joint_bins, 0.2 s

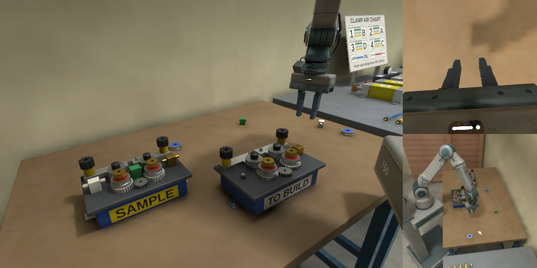R joints 24 36 -37 122 41 39 22, 309 -332 106, 3 7 -100, 92 -40 0, 31. Torso joints 557. Base. Camera 345 397 359, 36 -83 -42, -92 -38 -5

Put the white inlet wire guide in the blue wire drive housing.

151 142 134 110 125 130 104 72 128 128 128 128
